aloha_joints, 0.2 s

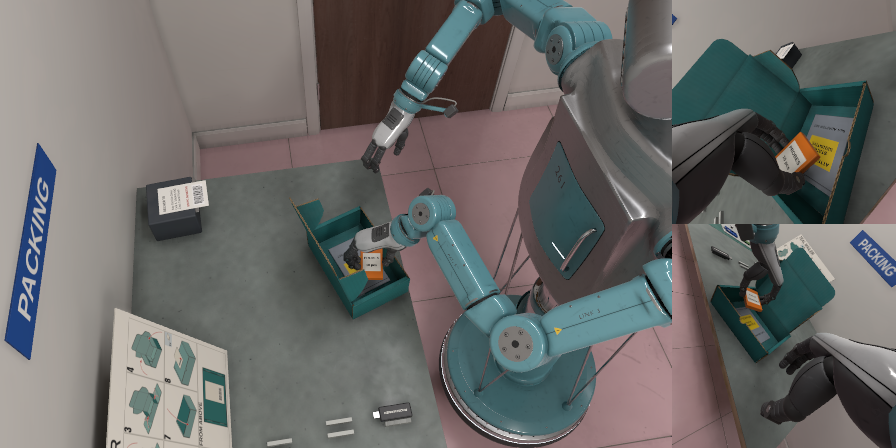R joints 13 79 -28 131 52 -48 22, 387 -301 143, 4 -4 -100, 87 50 1, 57, tips 15 11 125, 21 83 125, 4 83 125. L joints 54 2 -74 88 14 -84 61, 472 -71 93, 2 5 -100, -97 23 -1, 43, tips 16 -18 124, 21 -76 125, 4 -77 125. Torso joints 370. Base. Camera 649 545 1211, -9 -54 -84, -98 19 -2
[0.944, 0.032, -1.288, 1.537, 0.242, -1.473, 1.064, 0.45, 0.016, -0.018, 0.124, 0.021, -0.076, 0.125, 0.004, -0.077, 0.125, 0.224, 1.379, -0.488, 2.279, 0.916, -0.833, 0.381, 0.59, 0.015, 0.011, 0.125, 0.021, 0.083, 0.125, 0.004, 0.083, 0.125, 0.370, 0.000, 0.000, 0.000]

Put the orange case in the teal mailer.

[0.936, 0.027, -1.294, 1.518, 0.233, -1.455, 1.067, 0.30, 0.016, -0.030, 0.122, 0.021, -0.069, 0.124, 0.004, -0.071, 0.124, 0.224, 1.379, -0.488, 2.279, 0.916, -0.832, 0.380, 0.59, 0.015, 0.011, 0.124, 0.021, 0.083, 0.125, 0.004, 0.083, 0.125, 0.370, 0.000, 0.000, 0.000]
